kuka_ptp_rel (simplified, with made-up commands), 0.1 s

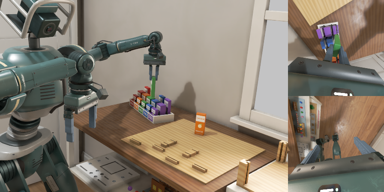R joints 112 54 -91 121 -71 98 -112, 364 -202 243, 0 0 -100, 0 -100 0, 110. L joints 85 102 -67 94 -88 108 -70, 285 593 229, 0 0 -100, -89 -46 0, 18. Torso joints 397. Base. Camera 889 -1005 647, -36 89 -29, 92 39 4

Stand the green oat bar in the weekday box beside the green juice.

L: PTP_REL {A1 -0.32, A2 -0.75, A3 1.42, A4 -4.61, A5 -1.71, A6 0.82, A7 -0.25}
L: GRIP(16.5)
